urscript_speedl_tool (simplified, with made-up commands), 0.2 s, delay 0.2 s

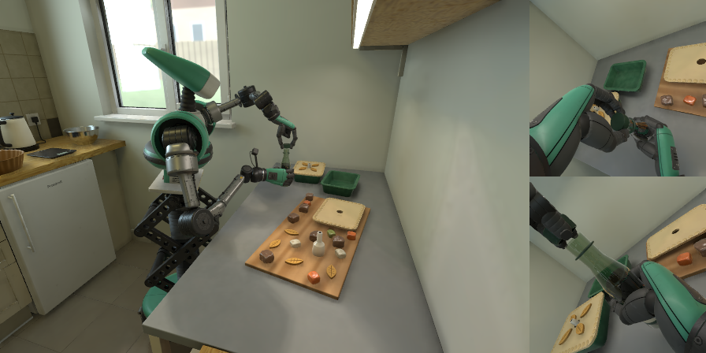R 120 429 1173, 61 17 77, 78 -1 -62, 0, tips 15 40 121, 21 53 124, 4 48 122, -12 51 122, -28 60 108. L 95 300 1141, -1 100 0, -96 -1 -29, 21, tips 16 -28 124, 24 -65 125, 5 -64 125, -10 -42 56, -22 -42 51. Base. Camera 540, 0 36 93, 100 0 0

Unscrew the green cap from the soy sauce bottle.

right: speedl(in_tool([0.000, 0.000, 0.000, 0.00, 0.00, 0.00]), a=5)
right: rq_move(255)
right: set_thumb([0.000, 0.000, 0.000])
right: set_index([0.000, 0.000, 0.000])
right: set_middle([0.000, 0.000, 0.000])
right: set_ring([0.000, 0.000, 0.000])
right: set_little([0.000, 0.000, 0.000])
left: speedl(in_tool([0.000, 0.000, 0.000, 0.00, 0.00, 0.00]), a=5)
left: rq_move(238)
left: set_thumb([0.000, 0.000, 0.000])
left: set_index([0.000, 0.000, 0.000])
left: set_middle([0.000, 0.000, 0.000])
left: set_ring([0.000, 0.000, 0.000])
left: set_little([0.000, 0.000, 0.000])
set_base([0.000, 0.000, 0.00])
